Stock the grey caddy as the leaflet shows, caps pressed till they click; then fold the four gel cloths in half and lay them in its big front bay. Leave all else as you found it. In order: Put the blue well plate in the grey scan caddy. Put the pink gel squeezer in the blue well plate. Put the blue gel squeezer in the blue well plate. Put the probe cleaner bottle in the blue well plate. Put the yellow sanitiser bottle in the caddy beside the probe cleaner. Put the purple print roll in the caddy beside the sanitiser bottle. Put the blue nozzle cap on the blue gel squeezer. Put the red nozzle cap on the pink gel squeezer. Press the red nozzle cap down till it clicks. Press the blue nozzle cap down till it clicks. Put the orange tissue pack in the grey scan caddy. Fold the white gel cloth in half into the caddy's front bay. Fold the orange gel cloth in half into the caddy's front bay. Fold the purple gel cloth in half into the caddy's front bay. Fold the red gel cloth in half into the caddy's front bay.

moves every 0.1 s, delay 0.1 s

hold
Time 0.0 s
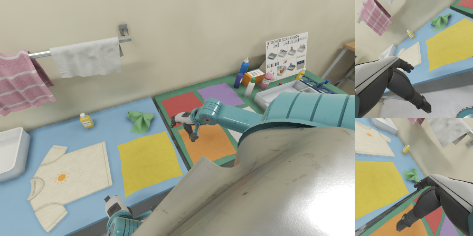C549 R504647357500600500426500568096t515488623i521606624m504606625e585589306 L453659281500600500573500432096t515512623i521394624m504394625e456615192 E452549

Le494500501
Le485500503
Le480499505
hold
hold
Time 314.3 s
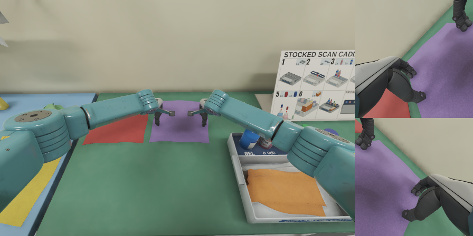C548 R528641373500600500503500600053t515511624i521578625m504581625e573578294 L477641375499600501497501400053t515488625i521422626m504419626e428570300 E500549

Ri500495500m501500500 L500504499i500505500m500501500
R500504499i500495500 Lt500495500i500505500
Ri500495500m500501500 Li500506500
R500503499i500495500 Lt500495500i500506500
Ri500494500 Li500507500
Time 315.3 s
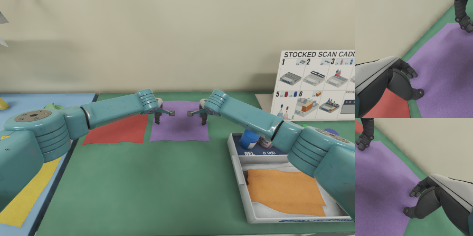C548 R527641373499600500503500600026t516526623i521560623m504575624e573578293 L477641375500600501497501400041t515480624i521428625m504419626e428570300 E500549

Rt501514495i500490497m500489498
R501502500t501514495i500489497m500491499 Lt500496500
R501503500t501516494i500487496m501492499 Lt500496500
R501504500t502518493i499485495m500493499 Lt500495500m500501500
Rt502519492i498484494m500494499 Lt500495500
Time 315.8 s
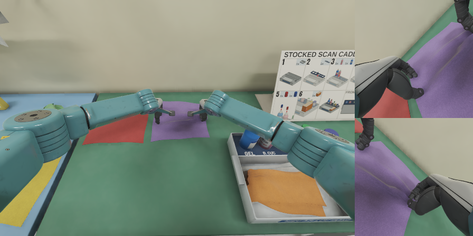C548 R528642373499600500503500600002t517540620i521553622m504562622e573578293 L477641375499600500497500400040t515478625i521429625m504419626e428570300 E500549

Rt502521491i497483493m500493499 L500503500t500494500m500501500
Rt501522490i496482492m500494499 Lt500494498i500503499m500503499
R501504500t501523490i494482492m500494499 Lt502481495i500512498m500507499
Ri494481492m500495499 Lt503470490i500519495m500512498
R502504500t502524489i495480491 L500503500t503472489i499518494m500512498
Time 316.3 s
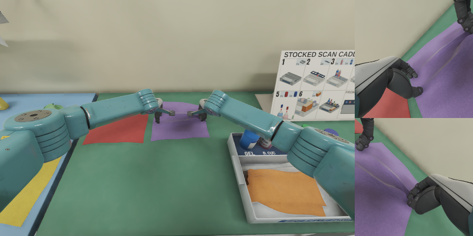C548 R527641373499600500503500600000t517540621i524552624m504554622e573578293 L477641375500600500497500400029t515470623i521433624m504420625e428570300 E500549

Rt502525488i496479490m501495498 L500503499t502481492i499513495m500511498
R503504499t503526488i496478490 Li499511496m500508498
R500501500500500500500t503527487m500495498 L500500501t499515507i501495504m500500502
Ri497478489 Lt499513506i501496503m500501502
R501502500t503528487i497477489m500494498 Lt499508505i501498502m500501502
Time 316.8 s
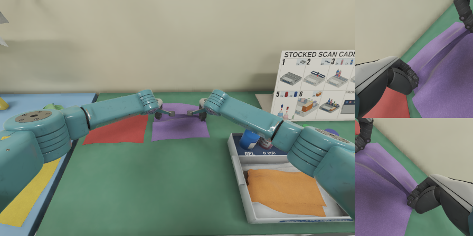C549 R527641373499600501503499600000t516540622i522550625m504553622e573578293 L477641375499600500497500400000t516454619i520444623m504433623e428570300 E500549

Lt500500502i500501501m500503501
Rt504529486i497477488m501494497 Lt500497501i500502501m500504501
Rt504530486i497477488m501493497 Lt500496500i500503500m500504500
L500502500t500506500i500495501m500506500
R501501500 L500500499t500509499i500495500
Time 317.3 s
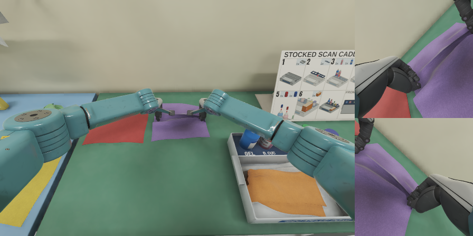C549 R527641373499600501503499600000t516540623i521550625m504553623e573578293 L477641375499600500497500400006t515461625i521445625m504435626e428570300 E500549

R501500500t504530485 L500498499t500509499i500495500m500506499
R502499500i496476487m500492496 L500495500t500503500
R502498500 L500492500t500501500i500497500m500500499
R501497500 L500491500m500497500
R500496500500500499500 L500491500t500504500i500495500m500493500
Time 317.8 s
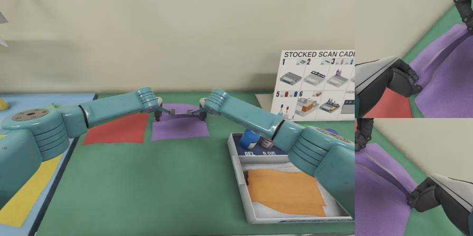C549 R527640373499600500503500600000t516541623i522550625m504552623e574578293 L477639374499600500497500400014t515469624i521439625m504441625e427569300 E500549

R500496501 L500491499t500508500i500492500m500490500
R500496501 L500493498501500500500t500504500i500496500m500495500
R500496500 L500497498t500507500i500493500m500493500
R500496499 L500500498t500503500i500497500m500496500
R500497500 L500504499t500508500i500492500m500492500
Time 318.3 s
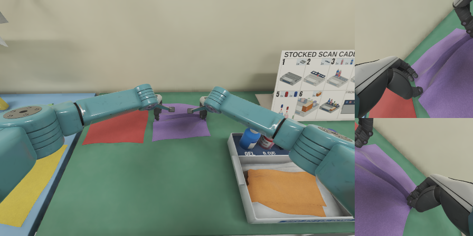C549 R527638373500600500503500600000t515541623i522549625m504552623e574577294 L477635374500600501497501400032t515476624i521429625m504430625e424567300 E500549

R500498500499500500500 L500505499t500512500i500489500m500488500
R500499500 L500504500t500513500i500487500m500488500
R500499500 L500503500i500492500
R500499500500501499500
R500500500 Li500499500
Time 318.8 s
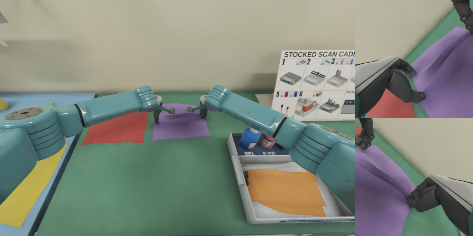C549 R527637373500600500503500600000t515541623i522549625m504552623e574577294 L477637374499600501497501400059t515490624i521416625m504416625e425568300 E500549

R499501500500500500500
R500501500
hold
hold
L500501500
L500503500
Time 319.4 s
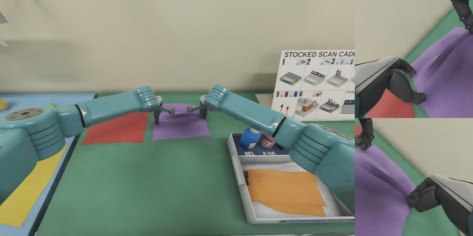C549 R527637373500600500503500600000t515541623i522549625m504552623e574577294 L477637373500600501497501400062t515492624i521415625m504415625e425568300 E500549

L501505499500500499500
L501505499
L500505499
L501504499
L501504499
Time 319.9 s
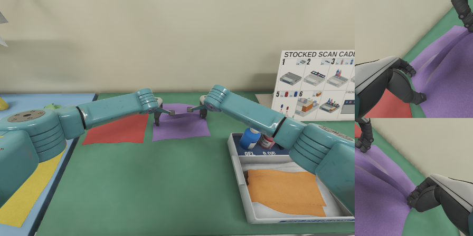C549 R527637373500600500503500600000t515541623i522549625m504552623e574577294 L477639373500600501497501400062t515492624i521415625m504415625e425569300 E500549

L500503500
L500502500
hold
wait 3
L500501500
L500502500
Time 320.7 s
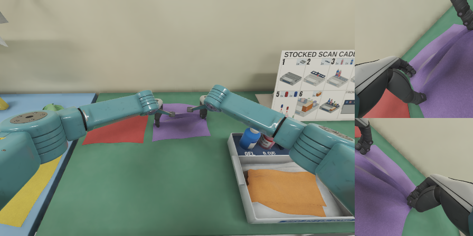C549 R527637373500600500503500600000t515541623i522549625m504552623e574577294 L478640373500600501497501400062t515492624i521415625m504415625e426570299 E500549

L500503500
L500504500
L500504500t501500500
L500505500m500499501
hold
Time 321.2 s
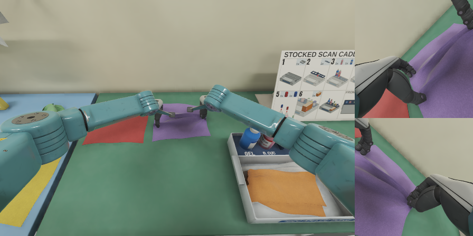C548 R527637373500600500503500600000t515541623i522549625m504552623e574577294 L478641373500600501497501400062t514492624i521415625m504415625e426571300 E500549

Lt501499501m501498501
L500504499
Lt502499501
hold
Lm501497501
hold
Lt501498500i500504500m500503500
Lt501497500i500505500m500505500
L500504499i500505500
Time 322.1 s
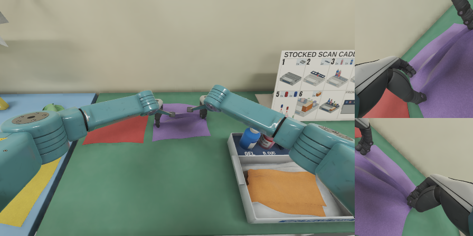C548 R527637373500600500503500600000t515541623i522549625m504552623e574577294 L478641373500600501497501400060t514492625i521417625m504416625e427571300 E500549

Li500505500m500505500
Li500505500m500505500
L500503499i500505500m500505500
Lt501501500i500505500m500505500
Li500505500m500505500
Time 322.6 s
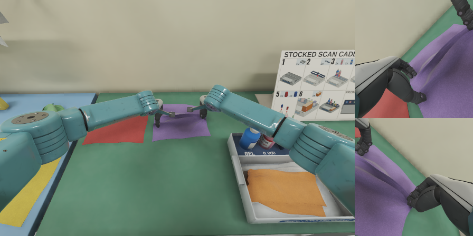C549 R527637373500600500503500600000t515541623i522549625m504552623e574577294 L478641373500600501497501400055t514492625i521424625m504421626e426570299 E500549

L500504499i500505500m500505500
Li500505500m500506500
Li500506500
R500500500 Li500506500m500506500
Li500506500m500506500
L499504498i500506500m500506500
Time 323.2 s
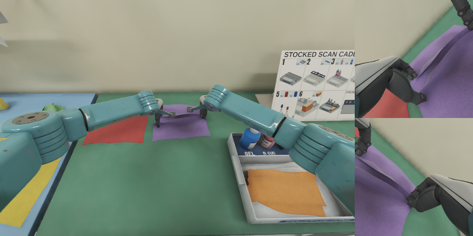C549 R527637373500600500503500600000t515541623i522549625m504552623e574577294 L478641374501600501497501400049t514493625i521431626m504427626e426571299 E500549

Li500506500m500506500
Li500507500m500507500
Li500507499m500507499
Li500508499m500507499
Li500507499m500506499
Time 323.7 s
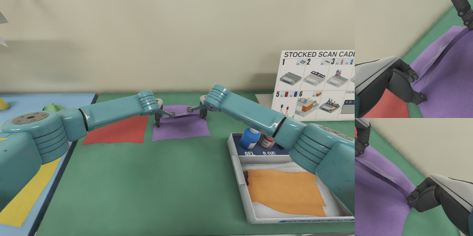C549 R527637373500600500503500600000t515541623i522549625m504552623e574577294 L478641374501600502497502400041t515493625i521438626m504436625e426571299 E500549

Li500506500m500505500
Li500505500m500505500
Li500506500m500505500
Li500502499m500505500
L500505498m500505500
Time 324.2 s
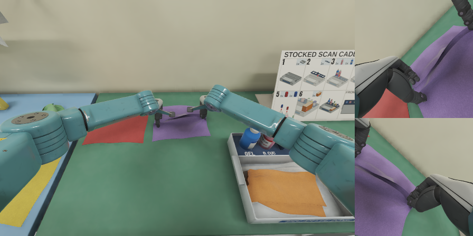C549 R527637373500600500503500600000t515541623i522549625m504552623e574577294 L478641374501600501497501400034t515493625i521444627m504444625e426570299 E500549

Lm500505500
Lt500494500i500503500m500501500
Lt501480498i499510496m500505497
Lt502467494i499519492m501510495
Lt503461490i498523489m501514494
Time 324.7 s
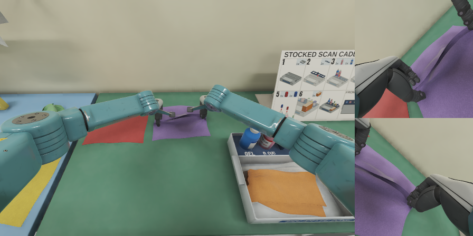C549 R527637373500600500503500600000t515541623i522549625m504552623e574577294 L478641373501600501497501400021t514486624i520452623m504448624e427571300 E500549

Lm501511496
Lt503474491i500515493m500508498
Lt503472490i498515492m499508497
Lt503470489
Lt503468489
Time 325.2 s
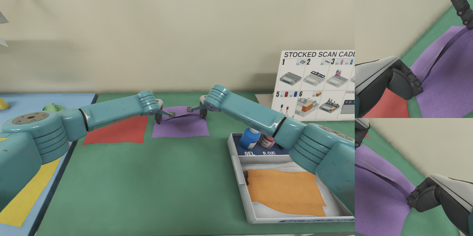C548 R527637373500600500503500600000t515541623i522549625m504552623e574577294 L478641373501600501496501400000t516474624i520460622m506457623e426571300 E500549

Lt503468488
Lt503467488
R500499500 L499502500
R500497500 L499499501500499500500
R500495499 L499495502
R500493498 L500491502
R500491498500499500500 L500487501500499501500
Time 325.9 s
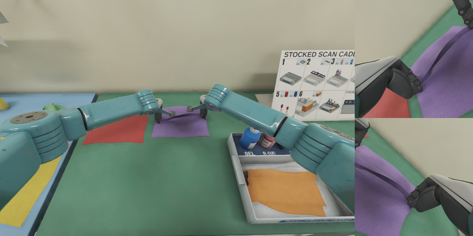C549 R527635373500600500503500600000t515541623i522549625m504552623e575576294 L478640373501600500497500400000t516472624i520459622m506458623e426570300 E500549

R500490497 L499486500
R501490497500499500500 L499486500500499500500
R501491497 L499487499500499500500
R501492497 L499488499500499500500
R500493497500499500500 L500489499500499500500
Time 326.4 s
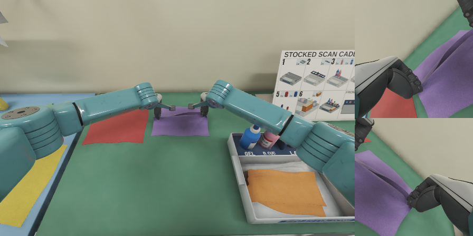C549 R527631371500600500502500600000t515541623i522549625m504552623e578575294 L477633373500600500499500400000t516472624i520459622m506458623e424567300 E500549

R500495498 L500491499
R500496499 L500494500
R500498499 L500497500
hold
hold
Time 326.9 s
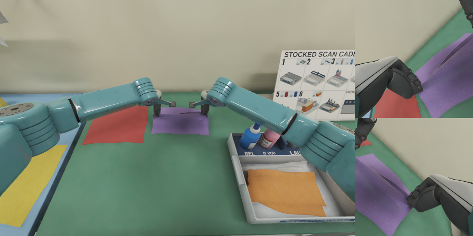C549 R527628370500600500501500600000t515541623i522549625m504552623e579575294 L477629373500600500500500400000t516472624i520459622m506458623e423566301 E500549

R500499500 L499499500
R500494499 L499494499
R500486498 L500486498
R500478496 L500478497
R500473495e509488503 L500473496e492484503
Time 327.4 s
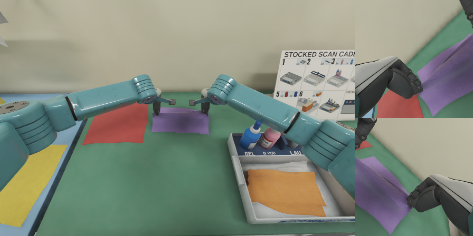C549 R527624369500600500501500600000t515541623i522549625m504552623e580574294 L477625372500600500500500400000t516472624i520459622m506458623e421564301 E500549

R500471494e509487503 L500471494
R499471492e508488502 L499470493
R499472490 L498471491499500500500
R498472489 L498472489
R498473488 L498473488
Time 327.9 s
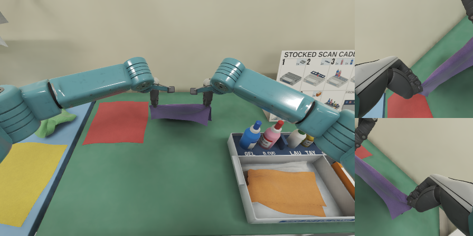C549 R527609365500600500501500600000t515541623i522549625m504552623e584568295 L476609368500600500500500400000t516472624i520459622m506458623e416557302 E500549

R498474486 L498473487
R498476483 L498474484
R498477482500500500500 L497476481
R498480479 L498480479
R498484476 L498484476
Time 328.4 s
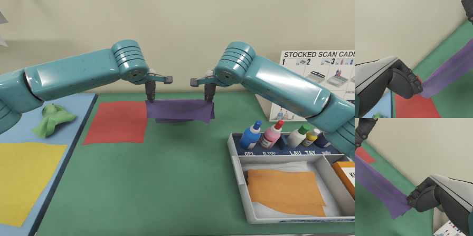C549 R526596357500600500501500600000t515541623i522549625m504552623e587564295 L475596360500600500500500400000t516472624i520459622m506458623e410551301 E500549

R499488473e509495498 L499488473e489492496
R500492471 L499491472
R500495470 L500495471
R500497470 L500497470
R500498471 L500498470
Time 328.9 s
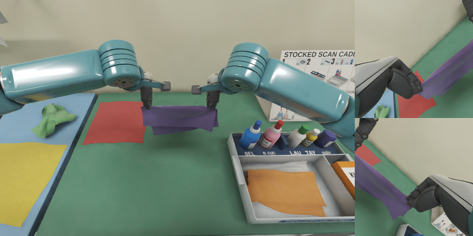C549 R525591342500600501501499600000t515541623i522549625m504552623e592563294 L475591345500600500500500400000t516472624i520459622m506458623e405548299 E500549

R500499471 L500498470
R500498470 L500498470
R500498471e504500498 L500498470e496498498
R500498474e505494500 L500498473e498497499
R500499478e505490501 L500499478
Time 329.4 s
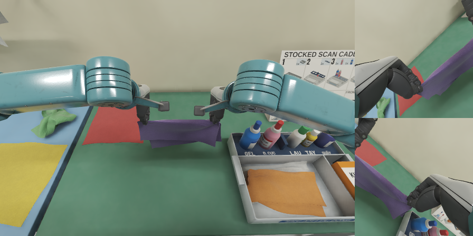C549 R525590325500600501501499600000t515541623i522549625m504552623e595563292 L475589328500600500500500400000t516472624i520459622m506458623e401549297 E500549

R500499484e504490502 L500500484
R500500489e503492501 L500500489
R500500495e502495501
hold
R500500500 L501500500
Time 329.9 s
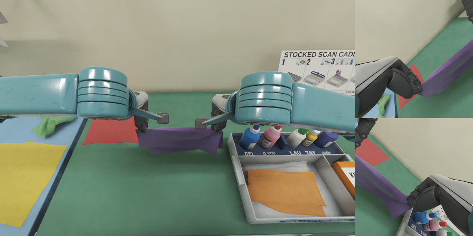C549 R525589320500600500501500600000t515541623i522549625m504552623e596560292 L475589323500600500500500400000t516472624i520459622m506458623e401549297 E500549

hold
hold
hold
hold
hold
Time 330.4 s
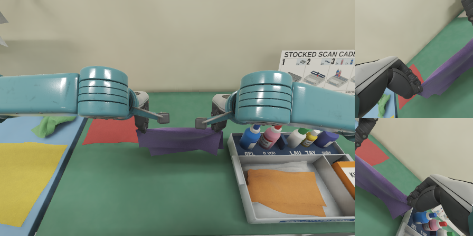C549 R525589320500600500501500600000t515541623i522549625m504552623e596560292 L475589323500600500500500400000t516472624i520459622m506458623e401549297 E500549

hold
hold
hold
hold
B499499500
B494494500
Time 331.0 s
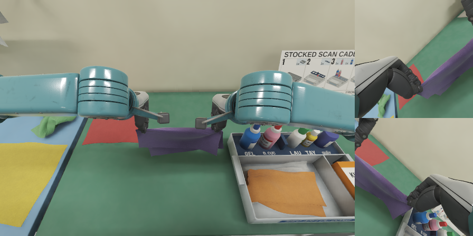C549 R525589320500600500501500600000t515541623i522549625m504552623e596560292 L475589323500600500500500400000t516472624i520459622m506458623e401549297 E500549

B486485500
B477476500
B470469500
B465463500
B461458499
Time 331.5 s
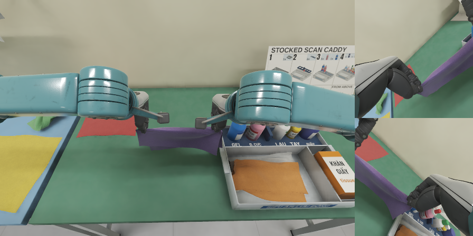C549 R525589320500600500501500600000t515541623i522549625m504552623e594560294 L475589323500600500500500400000t516472624i520459622m506458623e399549299 E500549

B457455499
B456454500
B457455500
B459457500
B462460500
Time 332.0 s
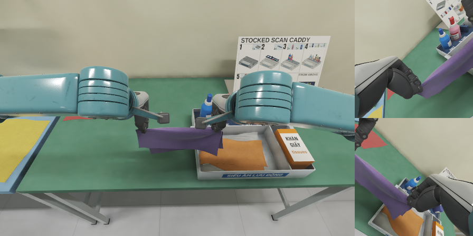C548 R525589320500600500501500600000t515541623i522549625m504552623e593560295 L475589323500600500500500400000t516472624i520459622m506458623e399549300 E500549

B467466500
B474472499
B481480499
B489488500
hold
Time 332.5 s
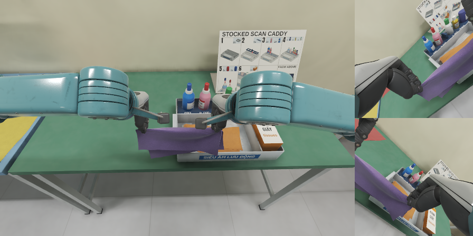C548 R525589320500600500501500600000t515541623i522549625m504552623e595560293 L475589323500600500500500400000t516472624i520459622m506458623e400549298 E500549

hold
B500500500
hold
hold
hold
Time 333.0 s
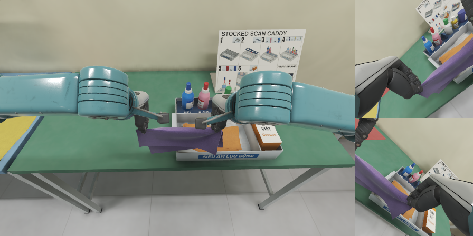C549 R525589320500600500501500600000t515541623i522549625m504552623e596560292 L475589323500600500500500400000t516472624i520459622m506458623e401549298 E500549

hold
hold
hold
hold
hold
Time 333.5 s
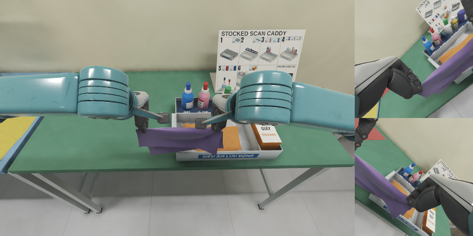C549 R525589320500600500501500600000t515541623i522549625m504552623e596560292 L475589323500600500500500400000t516472624i520459622m506458623e401549298 E500549

hold
hold
hold
hold
hold
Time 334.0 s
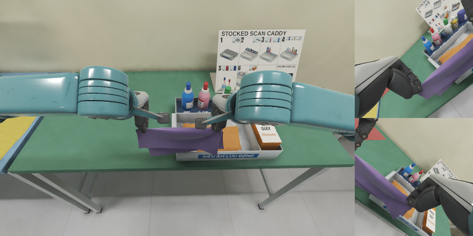C549 R525589320500600500501500600000t515541623i522549625m504552623e596560292 L475589323500600500500500400000t516472624i520459622m506458623e401549297 E500549

hold
hold
hold
hold
hold
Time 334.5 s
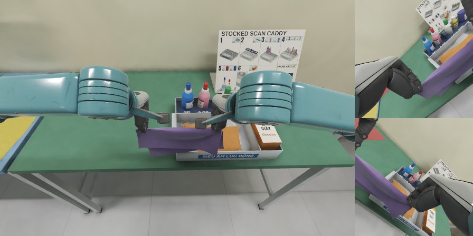C549 R525589320500600500501500600000t515541623i522549625m504552623e596560292 L475589323500600500500500400000t516472624i520459622m506458623e401549297 E500549

hold
hold
hold
hold
hold
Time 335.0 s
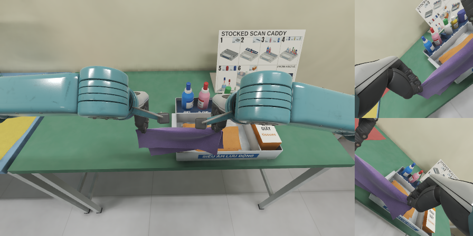C549 R525589320500600500501500600000t515541623i522549625m504552623e596560292 L475589323500600500500500400000t516472624i520459622m506458623e401549297 E500549

hold
R503500500 L504500500
R507499500e510492497 L508499500
R512499500e515487494 L512499500
R515499500e517489492 L515499499
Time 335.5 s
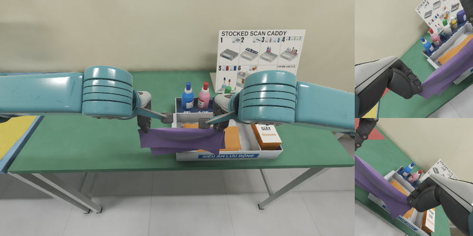C549 R527589320500600500501500600000t515541623i522549625m504552623e598559292 L477589323500600500500500400000t516472624i520459622m506458623e403549298 E500549

R515499499 L516499499
R515499499 L517499500
R515499500 L517499500
R515499500 L516499500
R515499500 L516499500
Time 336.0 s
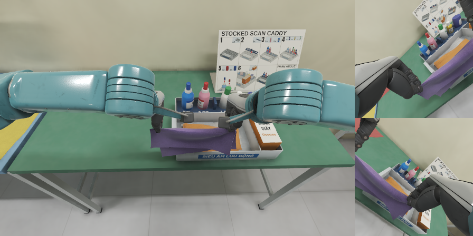C549 R535588320500600500501500600000t515541623i522549625m504552623e606555286 L486588323500600500500500400000t516472624i520459622m506458623e412549302 E500549

R515499500 L516499500
R515499501 L516499501
R515499502 L515499504
R514500504 L515499507
R514501506 L514500508
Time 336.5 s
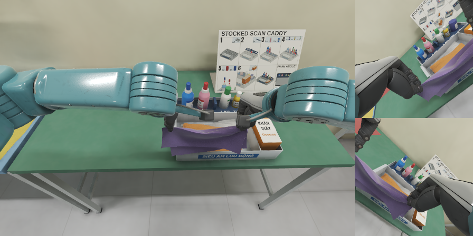C549 R543588320500600500501500600000t515541623i522549625m504552623e613554280 L494588324500600500500500400000t516472624i520459622m506458623e420549305 E500549

R513502508 L513500509
R513502508 L513500510e511496502
R513502508500500500500 L512501510e511496502
R512502508 L512503510
R511505508 L508507510
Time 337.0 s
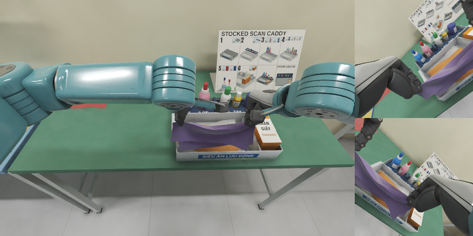C549 R551589324500600500500500600000t515541623i522549625m504552623e618553273 L501589329500600500500500400000t516472624i520459622m506458623e428548306 E500549

R509508508 L505510509
R505511506 L502513508
R502513505 L501515507
R500515504 L500516505
R500516503 L500516504
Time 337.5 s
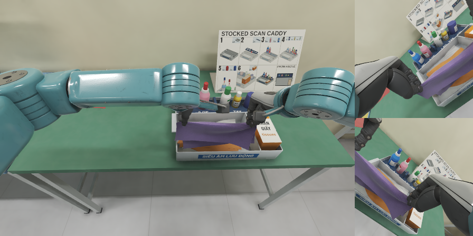C549 R553594327500600500500500600000t515541623i522549625m504552623e619554271 L503595333500600500500500400000t516472624i520459622m506458623e430551306 E500549

R500515502 L500515503
R500515501 L500516502
R500515501 L501516504
R501515501 L502514506
R502515502 L503513508
